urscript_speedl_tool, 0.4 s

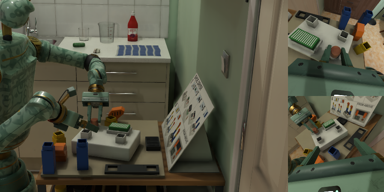R -201 589 1299, 50 57 65, 79 0 -61, 110. L -191 678 1545, 1 63 -78, -100 1 -1, 31. Base. Camera 794, 1 35 94, 100 -2 0

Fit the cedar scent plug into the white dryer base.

speedl(in_tool([0.000, 0.000, 0.000, 0.00, 0.00, 0.00]), a=5) # right
rq_move(0) # right
speedl(in_tool([-0.012, 0.000, 0.018, 0.00, 0.00, 0.00]), a=5) # left
rq_move(207) # left
set_base([0.000, 0.000, 0.000])
